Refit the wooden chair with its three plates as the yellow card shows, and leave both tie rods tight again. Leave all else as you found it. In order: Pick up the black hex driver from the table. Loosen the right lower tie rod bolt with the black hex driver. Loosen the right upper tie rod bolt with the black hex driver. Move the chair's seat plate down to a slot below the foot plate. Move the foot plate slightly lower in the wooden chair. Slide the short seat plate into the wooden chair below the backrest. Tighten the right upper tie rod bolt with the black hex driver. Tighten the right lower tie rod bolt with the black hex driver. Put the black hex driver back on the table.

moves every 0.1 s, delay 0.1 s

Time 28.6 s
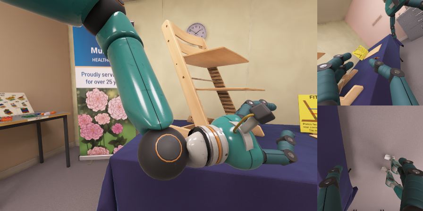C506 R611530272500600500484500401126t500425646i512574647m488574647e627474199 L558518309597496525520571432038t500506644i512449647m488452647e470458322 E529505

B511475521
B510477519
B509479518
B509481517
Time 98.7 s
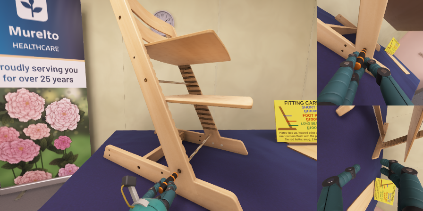C507 R605536312482550585489413549046t500468645i512531647m488532646e639481196 L509561328553507584572444459000t500492648i512465658m488491655e433561219 E505507

L501499504498501497500m500506498
L501499505496501494500t500463473
L500498505493500491500t500465474
L500498506491500490500m500507498
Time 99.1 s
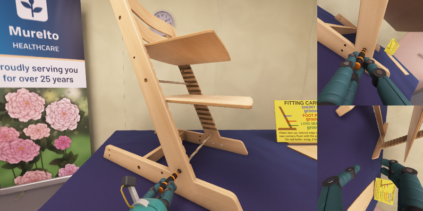C507 R605536312482550585489413548046t500468645i512531647m488532646e639481196 L509561328554507584570441460000t500491649i512464658m488490655e433561219 E505507

L500498506491500490500
L500498505493500492500t500464474m500507499
hold
L501500505m500507499
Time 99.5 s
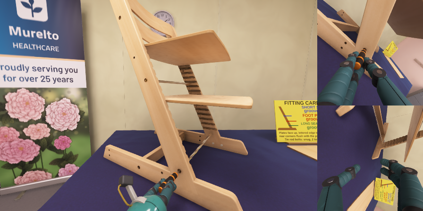C507 R605536312482550585489413549046t500468645i512531647m488532646e639481196 L508560329554507584565433465000t500491649i512465658m488491655e433561219 E505507

Lt500465474m500506499
Lm500505499
L501499505496501495500t500464474m500507498
L501499505494501492500t500463473m500509497
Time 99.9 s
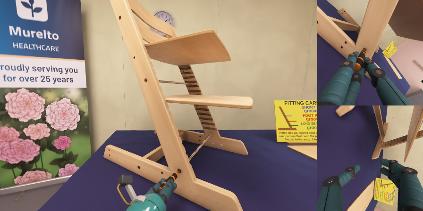C507 R605536312482550585489413549046t500468645i512531647m488532646e639481196 L508560329554508584563431466000t500491649i512465658m488490656e433561219 E505507

L500498505493500491500t500464473e503500503
L500498505492500490500t500463473m500506498e504500501
Lt500462472e501499504
Lt500463472m500505499
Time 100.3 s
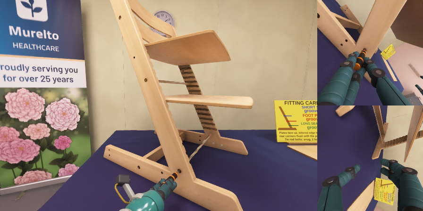C507 R605536312482550585489413549046t500468645i512531647m488532646e639481196 L508560329554508584556422472000t500491649i512465658m488492655e434561218 E505507

Lt500462471
Lt500466469
L501500505497502496500t500464468m500504499
L501499505494501493500m500504499
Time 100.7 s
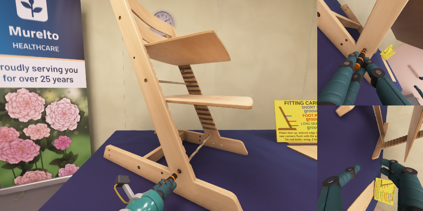C507 R605536312482550585489413549046t500468645i512531647m488532646e639482196 L508560329554508584556422472000t500490649i512465658m488490656e435561218 E505507

L501498505492501490500t500462467
L500498505491501488500t500461465
L500498505491502488500t500462466m500503499e498499506
Lt500463468m500502499e498499506
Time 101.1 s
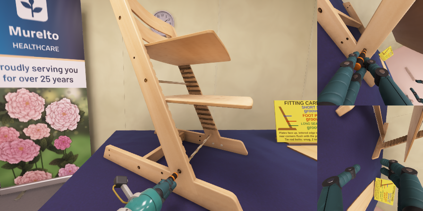C507 R605536312482550585489413549046t500468645i512531647m488532646e639482196 L507560330554508584549416477000t500491649i512465658m488491656e435561218 E505507

Lt500464469m500501499
L501498505498501497500t500467473m500502499
Lt500466471
L501498504499501497500
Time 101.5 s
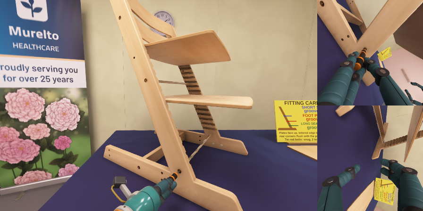C507 R605536312482550585489413549046t500468645i512531647m488532646e639482196 L507560330556510583544412481000t500492649i512465658m488492655e436561218 E505507

L500498504497500494500t500468474
L500498505495499491500t500469474
L500498505494500490500t500470475m500500499
L499498505495500490500m500499500
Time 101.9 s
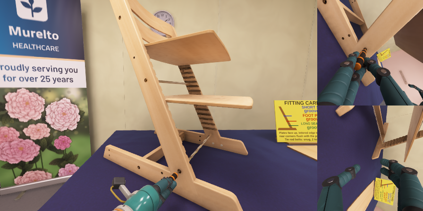C507 R605536312482550585489413549046t500468645i512531647m488532646e639482196 L507559330555510583539409485000t500492648i512465658m488492655e437561217 E505507

L500498505496500492500t500469475m500501500
Lm500501499
Lm500501500
Lm500499500
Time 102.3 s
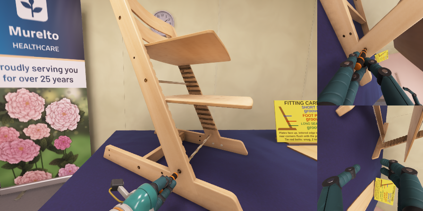C507 R605536312482550585489413549046t500468645i512531647m488532646e639482196 L506559330556510583532406489000t500493648i512466658m488492655e437561217 E505507

L501498504499501497500m500501500
L501499504497500494500m500499500
L500499505495500491500e504500502
L499498505494500489500m500499501e505500502
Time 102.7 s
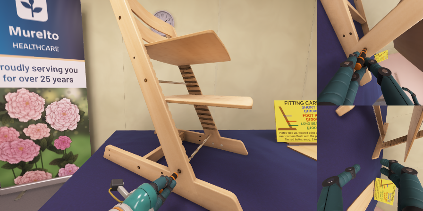C507 R605536312482550585489413549046t500468645i512531647m488532646e639482196 L506559330556510583530405490000t500493648i512466658m488492655e437561217 E505507

L499498506494500489500m500500501
L500499505495500492500m500499501
Lm500501500
L502499504499501497500t500467474m500504498
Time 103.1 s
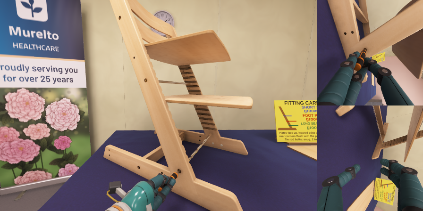C507 R605536312482550585489413548046t500468645i512531647m488532646e639481196 L506559331556509583520402497000t500493648i512467658m488492656e439561216 E505507

Lt500468474m500506498
Lm500498500
L502500503t500467474m500497500
L502500503500502498500t500470476m500496500
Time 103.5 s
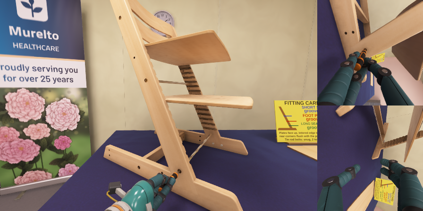C507 R605536312482550585489413549046t500468645i512531647m488532646e639481196 L505559331555509583519402499000t500492648i512466658m488494655e440561216 E505507

L501500504498502496500
L501500505496502493500t500469476m500494501
L500500505495502491500t500468474m500493501
L500500505496502490500m500492501e497500505
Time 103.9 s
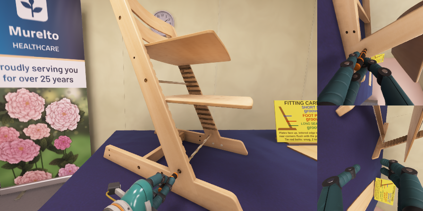C507 R605536312482550585489413549046t500468645i512531647m488532646e639481196 L505559331556510582514401503000t500492648i512466658m488495655e441561216 E505507

L501500504498502493500t500470476m500492501e497500505
Lm500492502e491500508
Lt500469475
Lt500468474m500491502
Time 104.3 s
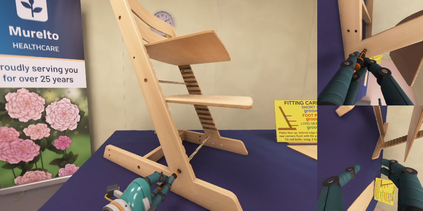C507 R605536312482550585489413548046t500468645i512531647m488532646e639481196 L504558332555510583506400508000t500491647i512466658m488493655e444561214 E505507

Lt500470476
Lt500468474m500491502e483499512
hold
Lt500471477e483499512
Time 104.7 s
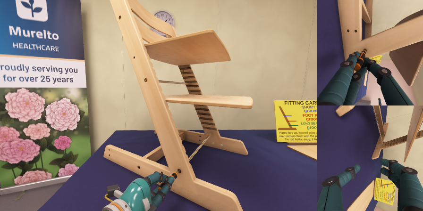C507 R605536312482550585489413549046t500468645i512531647m488532646e639481196 L504558332555509583506400507000t500491647i512467658m488492655e442561215 E505507

Lt500470476m500493501
Lt500469474
Lt500468474m500492501
Lt500470476m500488502
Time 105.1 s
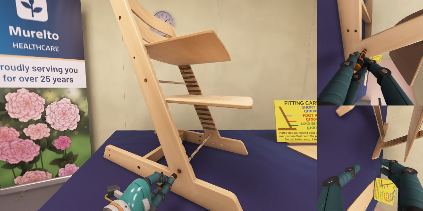C507 R605536312482550585489413549046t500468645i512531647m488532646e639481196 L504558332556509583506400507000t500491647i512467658m488492655e441561216 E505507

Lt500468474
L502500503t500469474m500487502
L501500502501503499500t500471477m500486502
L501500501t500470476m500485502
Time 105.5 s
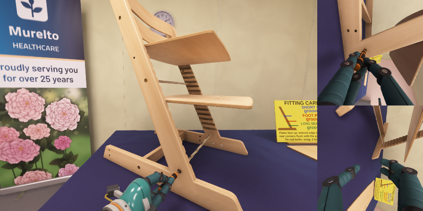C507 R605536312482550585489413549046t500468645i512531647m488532646e639481196 L504558332556509583506400507000t500491647i512466658m488492656e441561216 E505507

Lt500469475
Lt500468474m500484502
Lt500471476m500483502
Lt500469475
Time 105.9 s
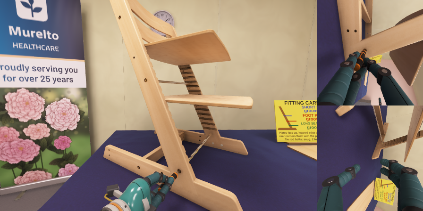C507 R605536312482550585489413549046t500468645i512531647m488532646e639481196 L504558332556509583507400507000t500491647i512466658m488492656e441561215 E505507

hold
Lt500471477m500482503
L501501501501503499500t500486491i500513500m500479503
Lt500515504i500484498m500486502
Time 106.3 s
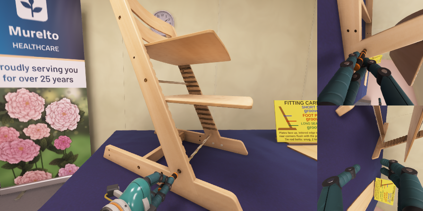C507 R605536312482550585489413549046t500468645i512531647m488532646e639481196 L504558332556510583507400507000t500491647i512466658m488491656e441561215 E505507

Lt500519503i500490498
Lt500518502i500489498m500487502
Lt500516501i500489498
Lt500503497
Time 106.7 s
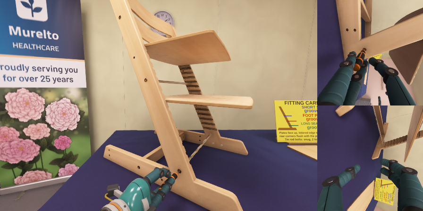C507 R605536312482550585489413549046t500468645i512531647m488532646e639481196 L505558331557508581506400506017t500507649i512457657m488489656e439561216 E505507

Lt500496496i500489498m500488501
L500503502t500494496m500488502
Lt500495498i500489497m500489501
Lt500498500i500490497
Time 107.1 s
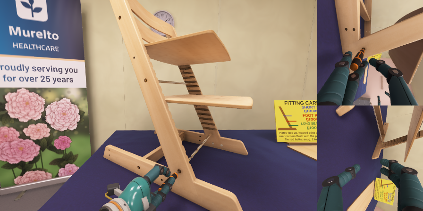C507 R605536311482550585489413549046t500468645i512531647m488532646e639482196 L505557331558508581505400506022t500506646i512447655m488488656e438561217 E505507

Lt500501502i500490497m500489500
Lt500502502i500490497m500489500
Li500490497m500489500
L498505501i500490496m500489500
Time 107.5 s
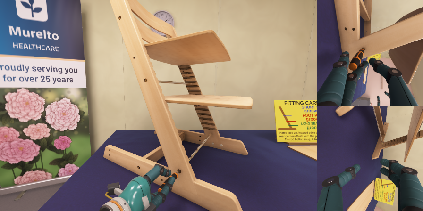C507 R605536312482550585489413549046t500468645i512531647m488532646e639482196 L505557331558508581505400506025t500506648i512440654m488489655e439561217 E505507

L496504499i500490496m500489499
L493504495i500490496m500489499
L489503489i500490496m500489499
L485503484501500502500m500489499
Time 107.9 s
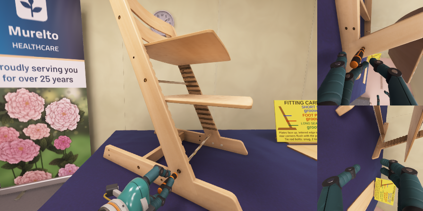C507 R605536312482550585489413549046t500468645i512531647m488532646e639481196 L504557330558508581505400507029t500507648i512434652m488488652e438561216 E505507

L485501482503500504500i500494497m500489498
L487503483506500508500m500488499
L491506487511500513500m500483500
L495509491515500519500i500494498m500477501
